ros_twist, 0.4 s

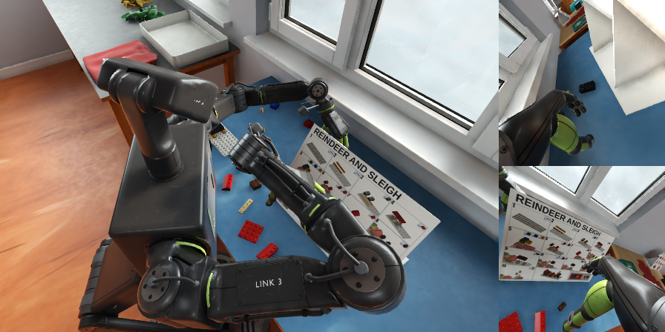R 296 12 258, 0 0 -100, 100 0 0, 96, tips 15 -12 123, 21 106 124, 4 106 125, -13 107 122, -28 104 102. L 508 350 83, 0 0 -100, -64 77 0, 44, tips 15 -17 124, 24 -76 125, 6 -76 125, -10 -40 66, -22 -39 60. Base. Camera 169 -403 875, 3 66 -75, 100 -8 -2

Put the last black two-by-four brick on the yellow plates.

right_twist: {linear: {x: 0.000, y: 0.000, z: 0.000}, angular: {x: 0.00, y: 0.00, z: 0.00}}
right_gripper: {position: 0.096}
right_thumb: {thumb_x: 0.000, thumb_y: 0.000, thumb_z: 0.000}
right_index: {index_x: 0.000, index_y: 0.000, index_z: 0.000}
right_middle: {middle_x: 0.000, middle_y: 0.000, middle_z: 0.000}
right_ring: {ring_x: 0.000, ring_y: 0.000, ring_z: 0.000}
right_little: {little_x: 0.000, little_y: 0.000, little_z: 0.000}
left_twist: {linear: {x: 0.101, y: -0.174, z: -0.011}, angular: {x: 0.01, y: 0.00, z: -0.62}}
left_gripper: {position: 0.044}
left_thumb: {thumb_x: 0.000, thumb_y: 0.000, thumb_z: 0.000}
left_index: {index_x: 0.000, index_y: 0.000, index_z: 0.000}
left_middle: {middle_x: 0.000, middle_y: 0.000, middle_z: 0.000}
left_ring: {ring_x: 0.000, ring_y: 0.000, ring_z: 0.000}
left_little: {little_x: 0.000, little_y: 0.000, little_z: 0.000}
cmd_vel: {linear: {x: 0.000, y: 0.000}, angular: {z: 0.000}}
